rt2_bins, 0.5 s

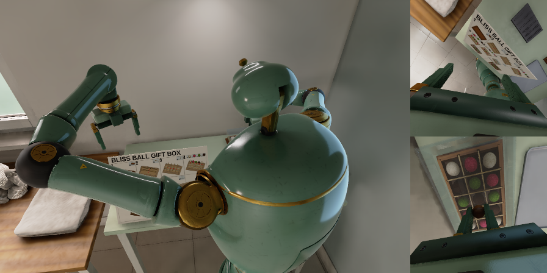R 461 -435 106, 0 0 -100, -89 46 0, 25. L 425 277 433, 0 0 -100, 0 -100 0, 110. Base. Camera -240 399 891, 65 -46 -61, -60 -80 -3

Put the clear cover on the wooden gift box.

0 129 128 118 128 128 128 220 128 128 128 128 128 128 0 128 128 128
